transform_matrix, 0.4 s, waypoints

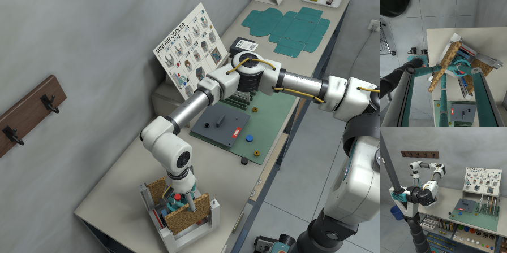R 436 205 288, -5 0 -100, 85 -53 -4, 15, tips 0 -13 200, 13 7 199, -12 7 199. Base. Camera 160 542 1217, 36 -52 -78, -87 -49 -7
matrix: 0.528 0.848 -0.048 0.436 0.849 -0.529 0.000 0.205 -0.025 -0.040 -0.999 0.288; gripper: 0.015; thumb: 0.000 -0.013 0.200; index: 0.013 0.007 0.199; middle: -0.012 0.007 0.199
base: 0.000 0.000 0.000

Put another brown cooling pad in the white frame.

matrix: 0.528 0.848 -0.047 0.436 0.849 -0.529 0.001 0.204 -0.024 -0.040 -0.999 0.203; gripper: 0.000; thumb: 0.000 -0.004 0.197; index: 0.012 0.001 0.198; middle: -0.012 0.001 0.198
